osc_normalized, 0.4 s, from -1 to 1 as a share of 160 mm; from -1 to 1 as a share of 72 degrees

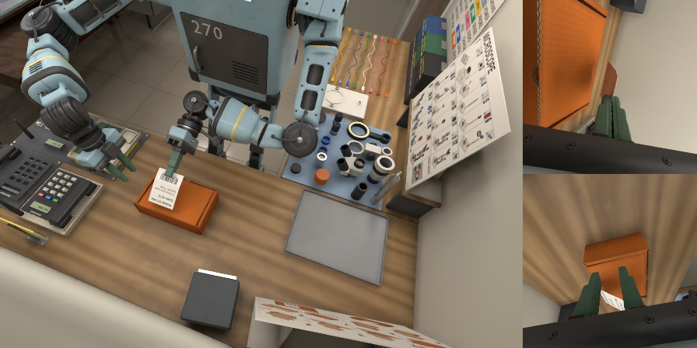R 493 -122 935, 0 40 -92, -100 -1 0, 26. L 451 -9 945, 91 0 -42, 42 2 91, 0. Base. Camera 761 335 1612, -52 -14 -85, -35 93 7

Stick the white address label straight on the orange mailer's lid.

[0.047, 0.360, -0.102, -0.017, -0.001, 0.007, 0.43, -0.029, -0.015, -0.147, 0.000, 0.000, 0.000, 0.99, 0.000, 0.000, 0.000]
